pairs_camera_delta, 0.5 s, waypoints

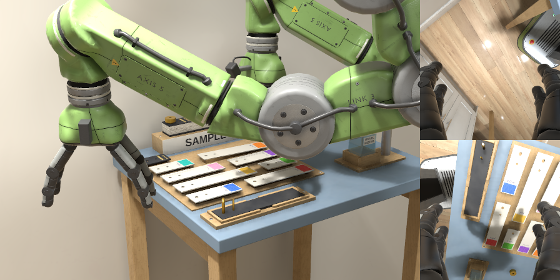R 95 -23 1187, -1 96 29, -72 -21 66, 126, tips 18 -74 147, 18 74 147, -18 74 147, -18 -74 147. L -166 80 921, 1 91 41, 100 1 -5, 126, tips 18 74 147, 18 -74 147, -18 -74 147, -18 74 147. Base. Camera 1368, -3 -94 -34

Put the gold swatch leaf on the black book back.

R: position x=+1 y=+0 z=-1 | L: position x=+2 y=+0 z=+0 rotation rx=+0.0 ry=+0.0 rz=+0.1 | base forward=+25 left=+6 turn_left=+1.7
